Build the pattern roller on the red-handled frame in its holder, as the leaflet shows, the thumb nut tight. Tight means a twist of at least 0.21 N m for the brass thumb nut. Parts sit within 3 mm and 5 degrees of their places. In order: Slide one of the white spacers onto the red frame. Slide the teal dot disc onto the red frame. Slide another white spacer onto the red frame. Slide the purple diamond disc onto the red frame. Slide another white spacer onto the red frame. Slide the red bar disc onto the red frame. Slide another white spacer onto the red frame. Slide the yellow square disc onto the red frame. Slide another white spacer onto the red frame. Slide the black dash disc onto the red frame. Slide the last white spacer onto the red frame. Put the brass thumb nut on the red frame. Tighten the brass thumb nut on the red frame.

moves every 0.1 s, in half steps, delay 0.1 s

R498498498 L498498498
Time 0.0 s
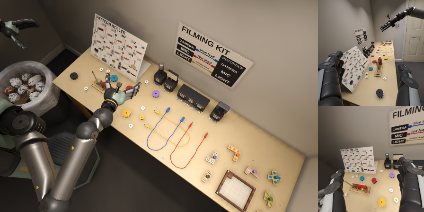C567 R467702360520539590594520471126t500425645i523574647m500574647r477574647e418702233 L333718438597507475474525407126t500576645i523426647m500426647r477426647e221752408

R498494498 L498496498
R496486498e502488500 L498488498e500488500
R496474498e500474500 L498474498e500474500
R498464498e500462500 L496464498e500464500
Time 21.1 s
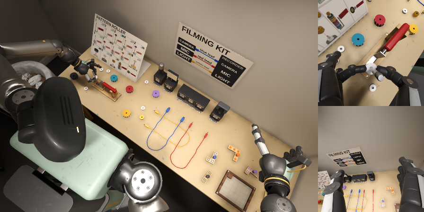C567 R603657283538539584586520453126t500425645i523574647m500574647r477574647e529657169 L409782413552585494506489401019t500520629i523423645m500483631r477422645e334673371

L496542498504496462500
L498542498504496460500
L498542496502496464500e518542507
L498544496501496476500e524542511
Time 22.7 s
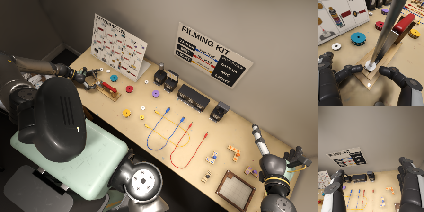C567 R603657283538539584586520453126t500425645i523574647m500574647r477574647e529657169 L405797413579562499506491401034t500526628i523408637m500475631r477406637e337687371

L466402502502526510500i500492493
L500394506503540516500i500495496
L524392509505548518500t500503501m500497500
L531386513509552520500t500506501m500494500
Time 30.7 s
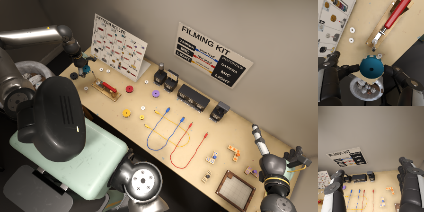C567 R603657283538539584586520453126t500425645i523574647m500574647r477574647e529657169 L399761414501600508493508401049t500535634i523421645m500469631r477422644e339663376

L530498495
L536496494
L530496493
L518498495
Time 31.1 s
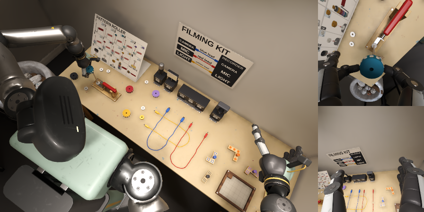C567 R603657283538539584586520452126t500425645i523574647m500574647r477574647e529657169 L405760414501600508493508401049t500535634i523421645m500469631r477422644e343663379

L508498496
hold
hold
hold
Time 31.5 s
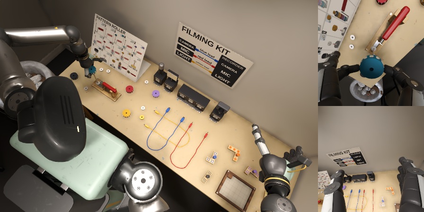C567 R603657283538539584586520453126t500425645i523574647m500574647r477574647e529657169 L408760413500600508493508401049t500535634i523421645m500469631r477422644e345663381

hold
L498504498
L498508498
L498510498
L500508500
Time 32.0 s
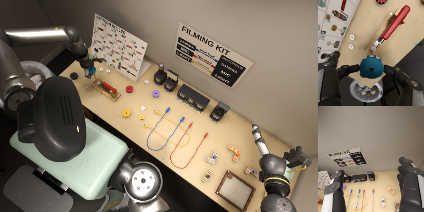C567 R603657283538539584586520453126t500425645i523574647m500574647r477574647e529657169 L408761413500600508493508401049t500535634i523421645m500469631r477422644e345663381

L500508500
L498510498
hold
hold
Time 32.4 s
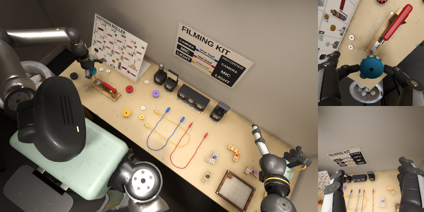C567 R603657283538539584586520453126t500425645i523574647m500574647r477574647e529657169 L408763413501600508493508401049t500535634i523421645m500469631r477422644e346664381

hold
L498504498500500494500
L498512498499500486500
L498524498497502476500
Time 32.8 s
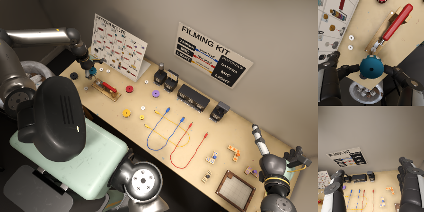C567 R603657283538539584586520453126t500425645i523574647m500574647r477574647e529657169 L408764413502600508493508401049t500535634i523421645m500469631r477422644e345664381

L498532498498504466500
L496538498498502462500
L498538500498502462500
L500536498500502462500
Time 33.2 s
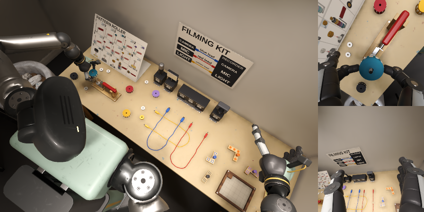C567 R602657283538539584586520453126t500425645i523574647m500574647r477574647e529657169 L408771413524597505493507400049t500535634i523421645m500468632r477422644e336667373

L500538498500502462500
L500536498498504462500
L498536498498504462500
L498536498498502462500
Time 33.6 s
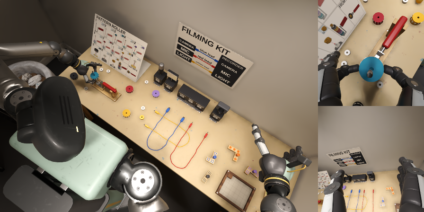C567 R602657283538539584586520453126t500425645i523574647m500574647r477574647e529657169 L409779413549587503493507401049t500535634i523421645m500468632r477422644e331670368

L500538498498502462500
L500538498500502462500
L498538498500502464500e525538519
L498540498499500476500e529538521
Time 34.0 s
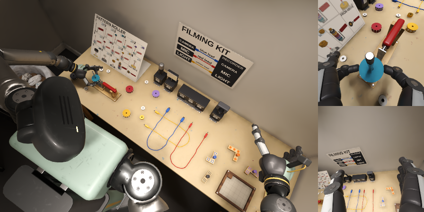C567 R602657283538539584586520453126t500425645i523574647m500574647r477574647e529657169 L409787413571570500493508401049t500535634i523421645m500468632r477422644e333676369

L500540498501500488500t500496499m500506499r500501501
L500534498t500499500m500502500r500501500
L500524498500500498500t500500501m500500501r500500499
L500512498t500501501m500500501r500499500
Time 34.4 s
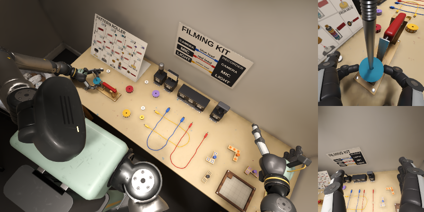C567 R603657283538539584586520453126t500425645i523574647m500574647r477574647e529657169 L409795413579562499493508401050t500535634i523421645m500468632r477422645e338683373

Lt500501502m500500502r500499500
Lt500501502m500499502
Lt500504505i500498499m500497506r500499499
L500498498t500507507i500491495m500492510r500491496
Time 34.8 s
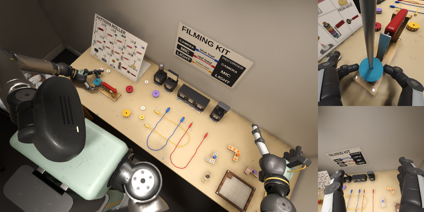C567 R602657283538539584586520453126t500425645i523574647m500574647r477574647e529657169 L409797413579561499493508401053t500537636i523421645m500466634r477421644e339685373

Li500486492r500487493
Li500486492r500483490
L500498498t500501500i500488491m500500501r500487491
Li500492494r500490492
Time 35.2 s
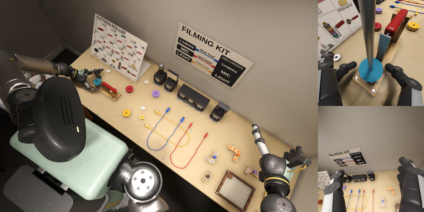C567 R603657283538539584586520453126t500425645i523574647m500574647r477574647e529657169 L409797413579561499493508401068t500544643i523408638m500458644r477409638e339684373

Li500492493r500494495
Lt500499499
Li500496496r500498498
Li500497497
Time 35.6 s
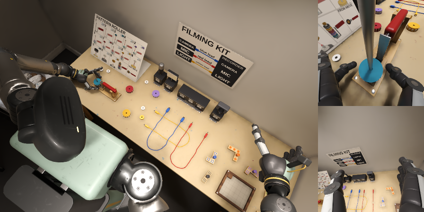C567 R603657283538539584586520453126t500425645i523574647m500574647r477574647e529657169 L409797413579561499493508401068t500544642i523400632m500458644r477398630e339684373

Li500496497
L490492500i500496496
L474482501i500497497
L452466500500498506500i500499499
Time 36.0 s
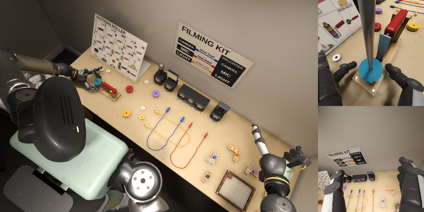C567 R603657283538539584586520453126t500425645i523574647m500574647r477574647e529657169 L409796413579561499493508401067t500543642i523398630m500458644r477398629e339684373

L430454495501498520500
L434454489500498534500t500496495m500503495
L459468480498498546500t500493490m500507490
L479480477498498554500t500490488m500509488
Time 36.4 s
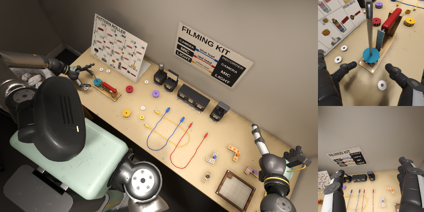C567 R602657283538539584586520453126t500425645i523574647m500574647r477574647e529657169 L396788412570572501494507400065t500542641i523397629m500460643r477398629e330674366

L483480477497500560500t500490491m500509492
L483478477497500560500
L485476477499500560500
L485496481500500556500t500498499m500504499
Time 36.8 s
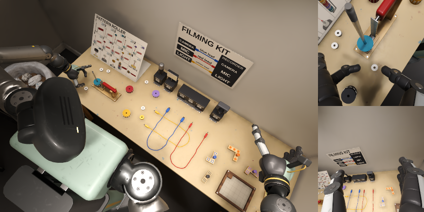C567 R603657283538539584586520452126t500425645i523574647m500574647r477574647e529657169 L391784407536593500494503400043t500531629i523397629m500470631r477398629e327669363

L487532483500500548500t500499501m500501499
L493562488498500534500t500503504i500501501m500507498r500501501
L496576494499500518500t500498501i500500501m500502500r500499500
L498570498
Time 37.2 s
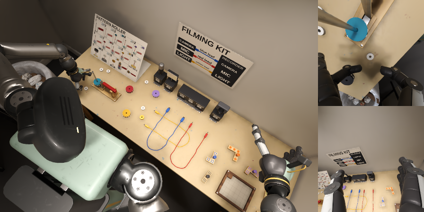C567 R603657283538539584586520453126t500425645i523574647m500574647r477574647e529657169 L388790404503600500494500400038t500529629i523397629m500474630r477398629e337672373

L498550496
L498532496
L498516498t500499500i500499499
hold
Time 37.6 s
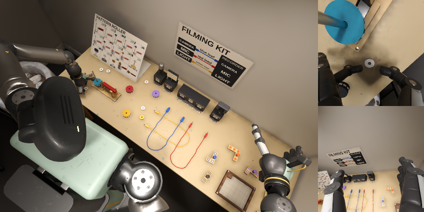C567 R602657283538539584586520453126t500425645i523574647m500574647r477574647e529657169 L387802404500600500494500400035t500527629i523399630m500475630r477399630e342677377

L500502498
hold
Li500498498
L498498500
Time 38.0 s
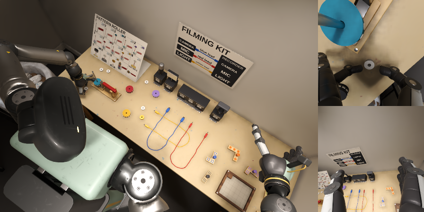C567 R603657283538539584586520453126t500425645i523574647m500574647r477574647e529657169 L388803404500600500494500400034t500527629i523399631m500475630r477399630e343677378

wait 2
L498502502
L496504504
L496508502
L498510502t500498500i500498498m500502500
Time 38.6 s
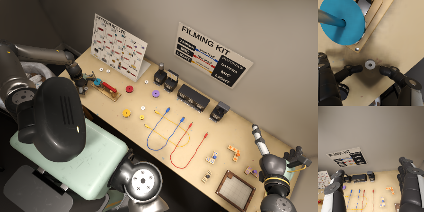C567 R603657283538539584586520453126t500425645i523574647m500574647r477574647e529657169 L387803404500600500494500400034t500527629i523399631m500475630r477399630e343677378

L498510500t500495500m500505500
L498510500t500492500m500508500
Lt500489500i500498498m500510500
L500502498t500499499i500499499m500502499r500499499
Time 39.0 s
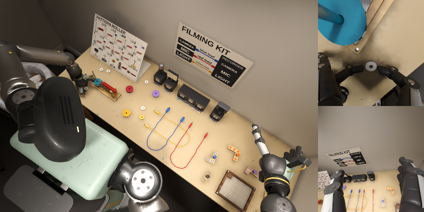C567 R603657283538539584586520453126t500425645i523574647m500574647r477574647e529657169 L387806405500600500494500400026t500523629i523399631m500479631r477399630e344679378

Lt500504500i500498498m500501500
Lt500502498i500498498m500504498
Lt500499499i500501500m500506498r500501501
Lt500496498i500503502m500507497r500504503
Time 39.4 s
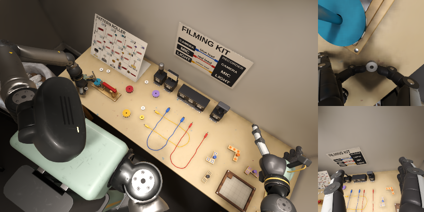C567 R603657283538539584586520453126t500425645i523574647m500574647r477574647e529657169 L387806405500600500494500400022t500522629i523400632m500483630r477399631e344679378

Li500503502m500505499r500504504
L498496498r500504503
L498488498t500495499i500501500m500506498r500504503
L498474500t500495498m500508496r500504503
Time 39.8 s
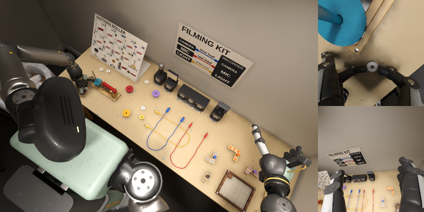C567 R603657283538539584586520453126t500425645i523574647m500574647r477574647e529657169 L387806405500600500494500400020t500522629i523407637m500485630r477403634e344679378

L500458500t500494498i500501500m500509496r500502501
L500430498r500501501
L500406498i500499499r500501500
L504392502
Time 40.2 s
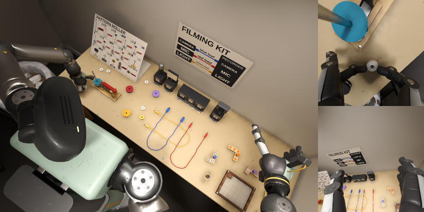C567 R603657283538539584586520453126t500425645i523574647m500574647r477574647e529657169 L387797405500600500494500400019t500522629i523413641m500485631r477411640e340675376

L510394504
L520396509500496502500
L527398513500492502500
L535402518498492500500e513474517
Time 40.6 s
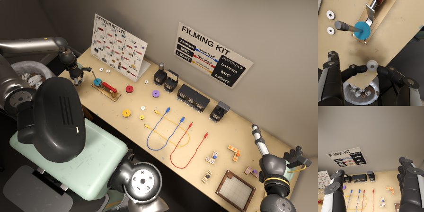C567 R602657283538539584586520453126t500425645i523574647m500574647r477574647e529657169 L389774406500600501495501400019t500522629i523415643m500485631r477415643e334669371

L543410520498492500500
L551442520500490500500
L549482520498488502500
L537506516498492502500
